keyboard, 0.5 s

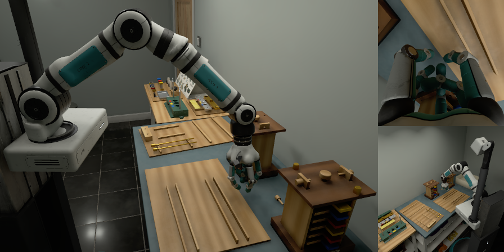R 182 581 739, 6 99 -15, -25 17 95, 30, tips 0 -35 147, 21 -7 147, -12 -17 93, 8 -11 123, -21 -7 146. Base. Camera 647, 0 44 90, 100 1 0

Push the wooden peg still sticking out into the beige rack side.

> d90 f18 w6 j1 x1
